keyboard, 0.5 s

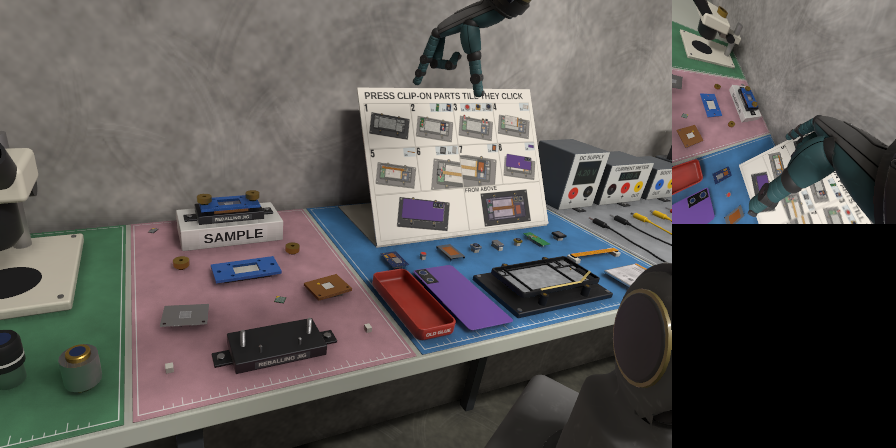R 164 92 677, 0 100 0, -75 0 66, 59, tips 13 -10 103, 13 88 104, 5 37 63. Base. Camera 407, 3 43 90, 100 -7 0

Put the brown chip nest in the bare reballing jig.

> a54 f53 s27 k2 e6 j2 x14 thumb 0 9 1 index 0 -9 2 middle 0 0 -1
